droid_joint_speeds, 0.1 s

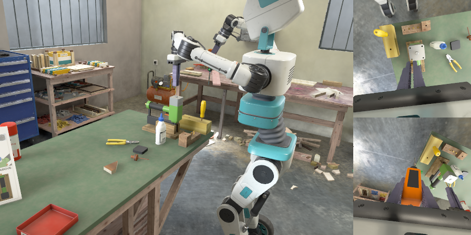R joints 142 52 -106 118 110 -84 55, 428 -194 1166, 42 7 -91, -17 99 0, 42. L joints 109 12 -96 68 -72 95 -126, 521 47 1052, -1 0 -100, 5 100 0, 7. Torso joints 357. Base. Camera -213 1430 1429, 43 -83 -35, -88 -48 5

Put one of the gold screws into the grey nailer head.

[0.00, -0.01, 0.00, -0.01, 0.00, 0.00, 0.00, 0.75, -0.05, 0.02, -0.02, 0.04, -0.03, -0.05, 0.01, 0.96, -0.001, 0.000, 0.000, 0.00]
